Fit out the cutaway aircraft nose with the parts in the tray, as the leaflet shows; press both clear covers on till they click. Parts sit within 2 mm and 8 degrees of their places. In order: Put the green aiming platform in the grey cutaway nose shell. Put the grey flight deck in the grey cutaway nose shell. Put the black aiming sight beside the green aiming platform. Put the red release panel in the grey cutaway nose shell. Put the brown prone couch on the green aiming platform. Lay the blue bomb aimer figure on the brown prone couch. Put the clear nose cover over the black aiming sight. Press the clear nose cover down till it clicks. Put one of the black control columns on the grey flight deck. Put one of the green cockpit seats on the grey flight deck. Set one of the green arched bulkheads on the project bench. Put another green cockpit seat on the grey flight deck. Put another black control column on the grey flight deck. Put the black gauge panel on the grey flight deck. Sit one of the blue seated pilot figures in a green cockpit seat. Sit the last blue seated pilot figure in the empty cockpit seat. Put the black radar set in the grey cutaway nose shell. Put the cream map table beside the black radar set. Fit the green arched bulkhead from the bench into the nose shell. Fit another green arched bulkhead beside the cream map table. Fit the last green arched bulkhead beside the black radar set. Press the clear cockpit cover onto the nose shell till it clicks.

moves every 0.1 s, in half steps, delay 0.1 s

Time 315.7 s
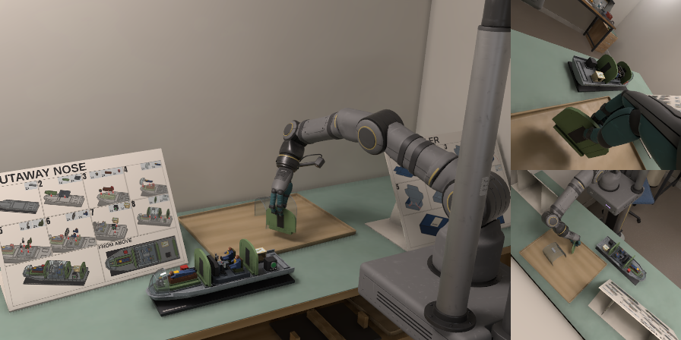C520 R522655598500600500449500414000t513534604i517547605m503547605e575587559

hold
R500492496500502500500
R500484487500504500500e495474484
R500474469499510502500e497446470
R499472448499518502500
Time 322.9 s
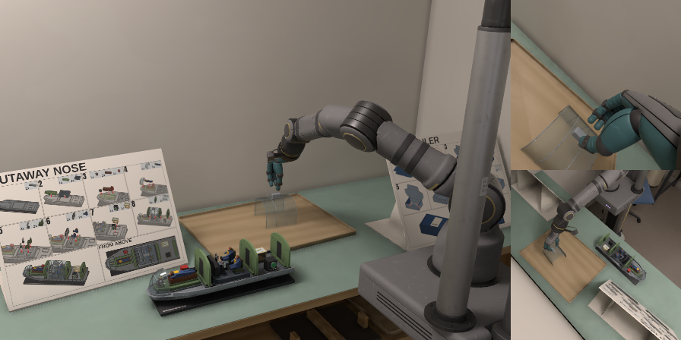C520 R519648627500600499463501593021t513522605i518556605m503556605e561579535

hold
hold
R504504502
R505512503
R505524503
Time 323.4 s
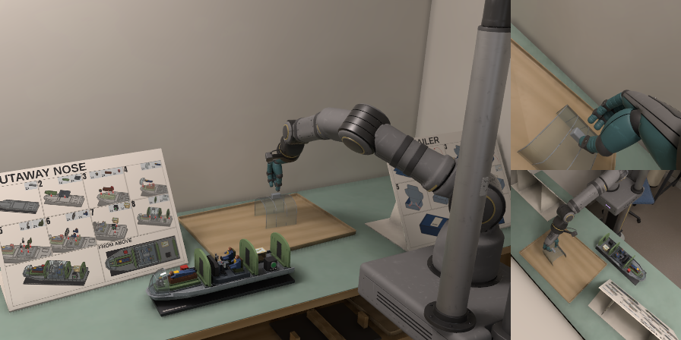C520 R520649628501600500464500593021t513522605i518556605m503556605e561580535

R504532500
R504532500
R504526502502500501500t500504500i500497500m500497500
R504514502t500507500i500495500m500495500
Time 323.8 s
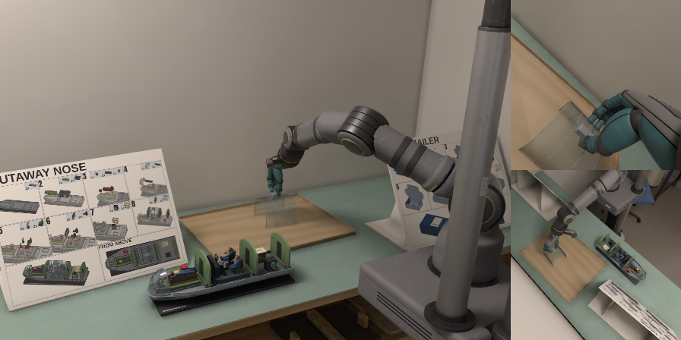C520 R520654628501600500464500593021t513522605i518556605m503556605e560581536

R502508501i500495500
Rt500506500i500495500m500495500
Rt500506500i500495500m500495500
Rt500502499i500499500m500499500
